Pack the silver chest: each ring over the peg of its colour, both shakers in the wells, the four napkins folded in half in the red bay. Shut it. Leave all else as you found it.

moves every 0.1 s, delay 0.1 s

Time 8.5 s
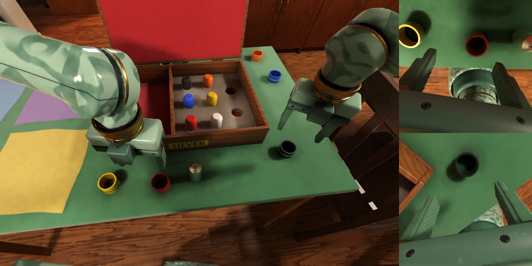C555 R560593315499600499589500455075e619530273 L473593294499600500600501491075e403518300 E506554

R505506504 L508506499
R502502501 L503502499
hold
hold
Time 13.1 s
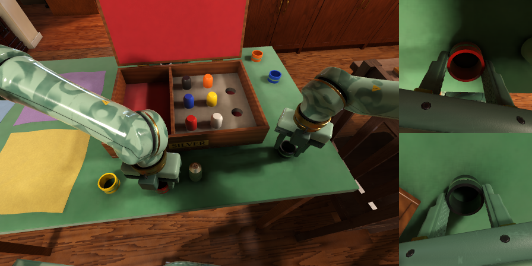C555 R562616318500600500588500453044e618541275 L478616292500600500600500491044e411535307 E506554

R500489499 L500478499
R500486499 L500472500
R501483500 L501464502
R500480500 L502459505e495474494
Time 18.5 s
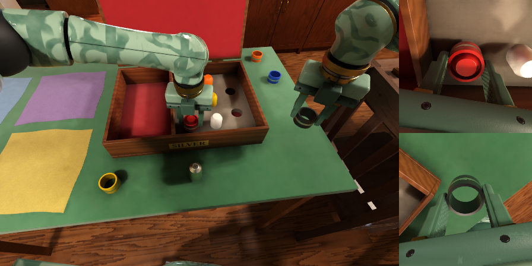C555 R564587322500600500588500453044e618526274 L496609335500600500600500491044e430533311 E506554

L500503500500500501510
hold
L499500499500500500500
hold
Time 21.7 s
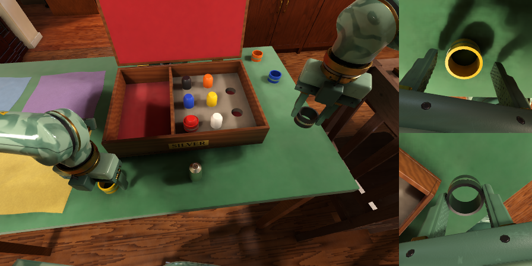C555 R564586321500600500588500453044e618526274 L445616292500600500600500491072e377538279 E506554

L500500499
hold
L500500500500500500495
L500499500
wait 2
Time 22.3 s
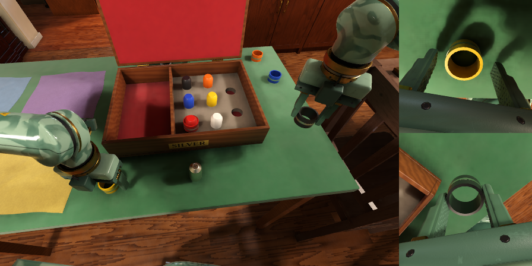C555 R564586322500600500588500453044e618526274 L445617292500600500600500491072e377538280 E506554

hold
L500500500500500500495
hold
L500499499500500500495
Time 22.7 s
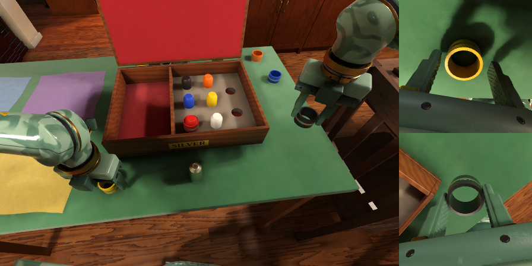C555 R564586322500600500588500453044e618526274 L445617292500600500600500491063e377538280 E506554

L500499499
L500500500500500500495
L500500500
L500499499500500500495
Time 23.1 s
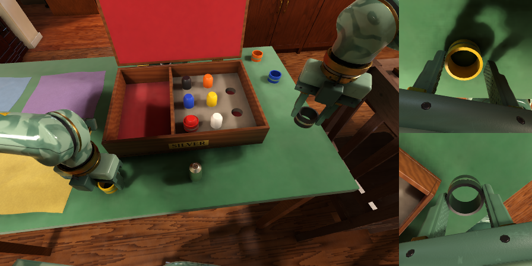C555 R564586322500600500588500453044e618526274 L445617292500600500600500491053e377538280 E506554

L500499499
L500500500500500500495
L500500500
L500499499500500500495
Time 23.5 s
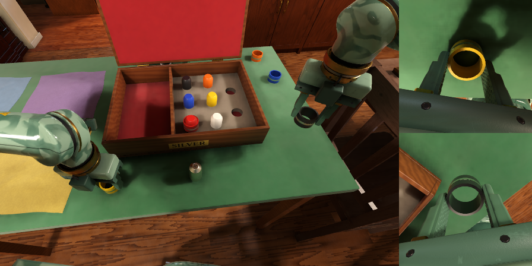C555 R564586322500600500588500453044e618526274 L445617292500600500600500491043e377538280 E506554

hold
L500500500
L500500500
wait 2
L500493500
L500485501
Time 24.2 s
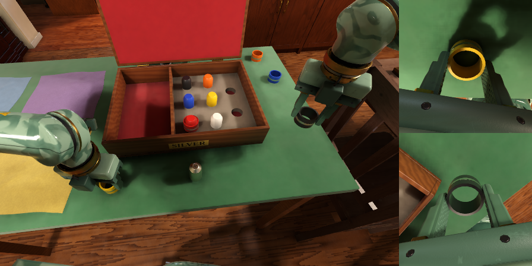C555 R564586322500600500588500453044e618526274 L445617292500600500600500491043e377538280 E506554

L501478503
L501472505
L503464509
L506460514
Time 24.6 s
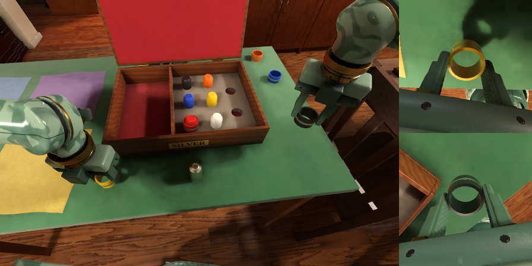C555 R564586322500600500588500453044e618526274 L445608293500600500600500491043e376534278 E506554

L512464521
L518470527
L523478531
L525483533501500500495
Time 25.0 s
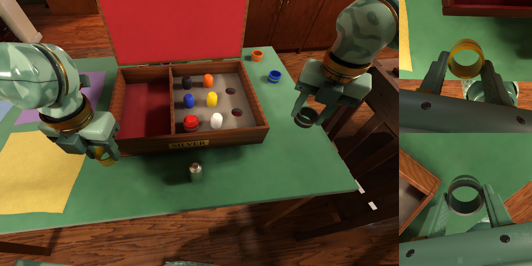C555 R564586322500600500588500453044e618526274 L450592302500600500600500491041e381525283 E506554

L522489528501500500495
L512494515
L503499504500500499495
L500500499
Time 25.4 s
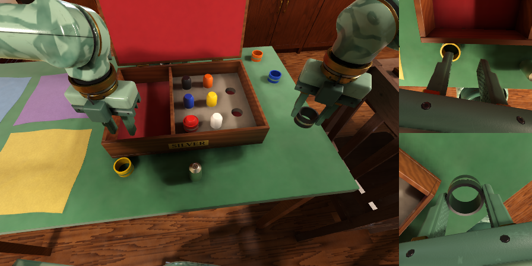C555 R563586321500600500588500453044e618526274 L459587313499600500600501491033e390521292 E506554

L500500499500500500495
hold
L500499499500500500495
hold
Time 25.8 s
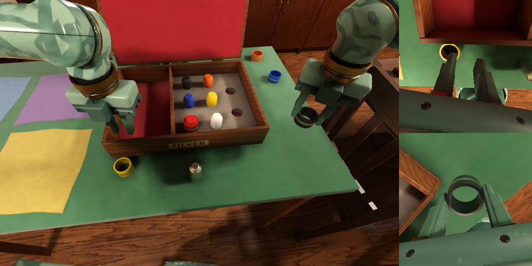C555 R564586321500600500588500453044e618526274 L459587313500600500600500491023e390521292 E506554

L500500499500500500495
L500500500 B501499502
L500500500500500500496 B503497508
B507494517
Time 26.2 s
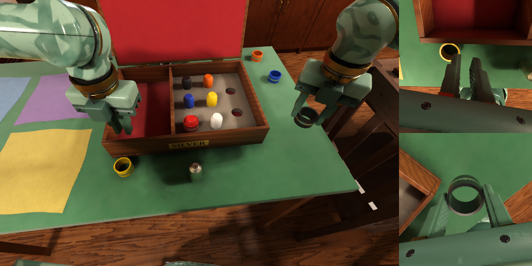C555 R564586322500600500588500453044e618526274 L459587313500600500600500491013e390521292 E506554

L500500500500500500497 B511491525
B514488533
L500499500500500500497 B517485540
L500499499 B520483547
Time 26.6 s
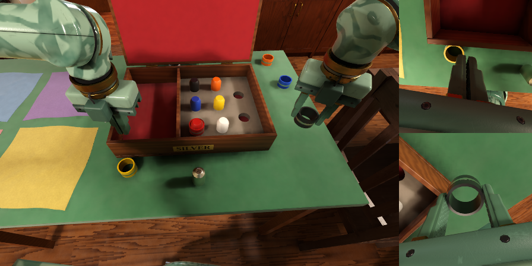C555 R564586321500600500588500453044e618526274 L459588313500600500600500491002e390521292 E506554

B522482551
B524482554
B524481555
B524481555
